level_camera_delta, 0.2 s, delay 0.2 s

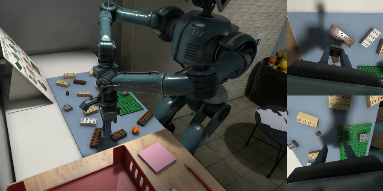R -124 576 907, 0 100 1, 79 -1 61, 49. L -80 585 628, -1 100 -1, -32 1 95, 30. Base. Camera 659, 6 55 83, 99 -11 0

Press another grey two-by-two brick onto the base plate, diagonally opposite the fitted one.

R408509443500488500500 L511493597501491499470
